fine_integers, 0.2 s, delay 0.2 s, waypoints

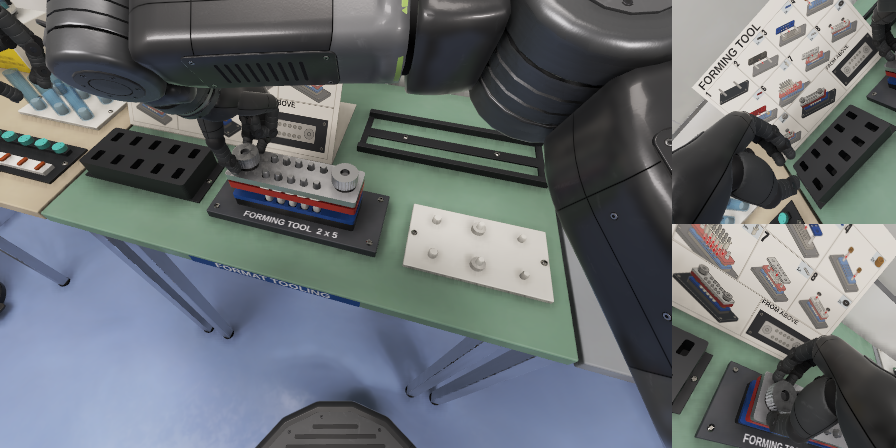R 496 128 99, 0 0 -100, 90 -43 0, 33, tips 12 18 124, 25 65 125, 5 68 126, -10 43 56, -22 42 51. L 530 392 181, 7 -4 -100, -84 53 -8, 18, tips 15 -30 125, 24 -63 126, 6 -63 125, -10 -40 66, -21 -39 60. Camera 160 3 396, 58 -1 -82, 0 -100 0
49564,12845,9944,-26586,-16735,-41,3315,1213,1825,12422,2484,6453,12507,470,6827,12616,-970,4328,5578,-2181,4174,5108,53009,39243,18099,-14973,27141,-1049,1806,1502,-3032,12471,2400,-6342,12568,638,-6334,12540,-983,-4000,6606,-2110,-3905,5952

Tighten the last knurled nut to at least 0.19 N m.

48982,11308,15238,-26582,-16736,-36,6057,1456,919,12429,2386,8437,12510,569,8449,12497,-958,3921,6304,-2148,3929,5737,53045,39315,18065,-14954,27150,-1047,1876,1507,-2970,12397,2403,-6347,12567,661,-6411,12527,-986,-4005,6605,-2180,-3917,5905
